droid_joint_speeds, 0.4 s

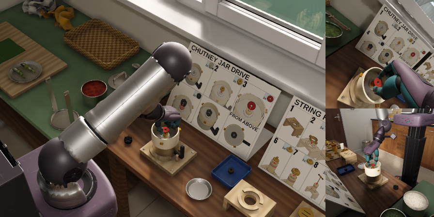R joints 6 64 33 109 44 -39 -51, 524 169 134, 0 0 -100, 100 7 0, 12, tips 15 27 125, 15 64 126, 7 45 63, -10 43 56, -22 41 51. Torso joints 821. Base. Camera -172 -655 1313, 45 55 -71, 77 -64 0

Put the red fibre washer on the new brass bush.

[-0.01, 0.08, -0.02, -0.04, -0.07, -0.02, 0.04, 1.00, 0.000, 0.000, 0.000, 0.000, 0.000, 0.000, 0.000, 0.000, 0.000, 0.000, 0.000, 0.000, 0.000, 0.000, 0.000, 0.000, 0.000, 0.000, 0.000]
